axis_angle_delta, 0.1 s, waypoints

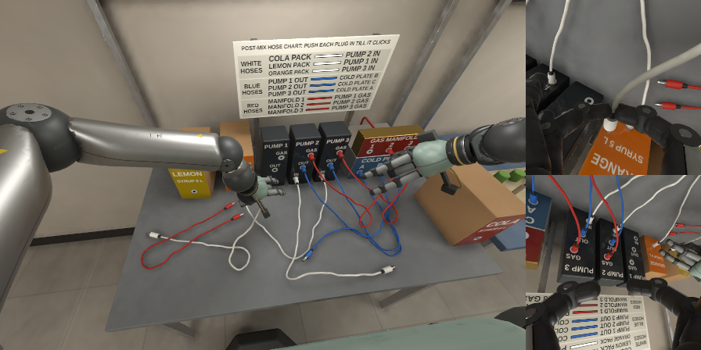R 491 -391 328, 54 38 -75, -58 82 0, 26, tips 0 -22 129, 23 102 129, 0 21 131, -23 102 129. L 555 -54 146, 35 -24 -91, -24 91 -33, 2, tips 0 11 130, 23 -77 145, 0 -9 132, -23 -77 145. Base. Camera 133 -13 738, 66 -8 -75, -13 -99 0

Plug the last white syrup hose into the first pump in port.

right position: 0.0 0.0 0.0; rotation: -0.85 0.41 -0.32 0.3; gripper: 2.6; thumb: 0.0 -0.1 0.0; index: 0.0 0.0 0.0; middle: 0.0 0.0 0.0; ring: 0.0 0.0 0.0
left position: 2.5 -2.7 -3.9; rotation: -0.42 -0.01 -0.91 7.2; gripper: 0.0; thumb: 0.0 -2.0 -1.6; index: 0.0 0.0 0.0; middle: 0.0 3.1 -2.8; ring: 0.0 0.0 0.0
base: 0.0 0.0 0.0
